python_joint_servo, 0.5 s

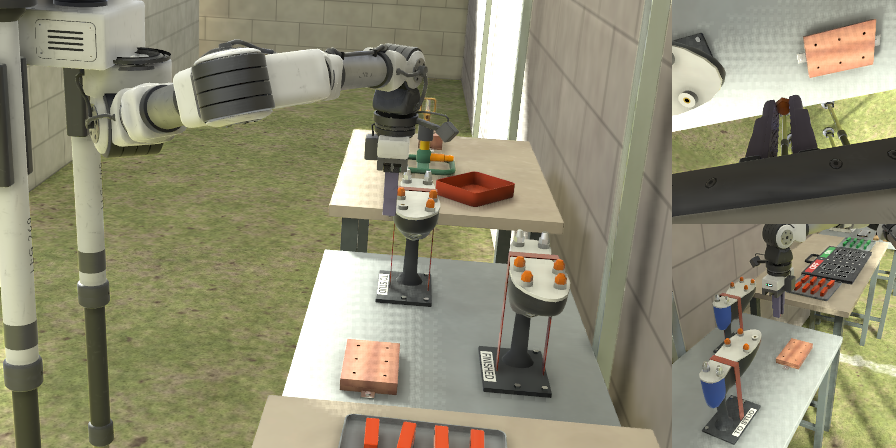R joints 56 108 -84 119 109 -86 -118, 654 45 926, 0 1 -100, 2 -100 -1, 13. Torso joints 563. Base. Camera 694 -1419 1390, -8 94 -32, 99 10 5
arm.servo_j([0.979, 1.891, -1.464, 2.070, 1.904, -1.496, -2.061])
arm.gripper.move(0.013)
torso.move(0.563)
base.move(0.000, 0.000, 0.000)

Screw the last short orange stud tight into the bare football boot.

arm.servo_j([0.713, 1.857, -1.424, 1.931, 1.893, -1.591, -2.659])
arm.gripper.move(0.000)
torso.move(0.562)
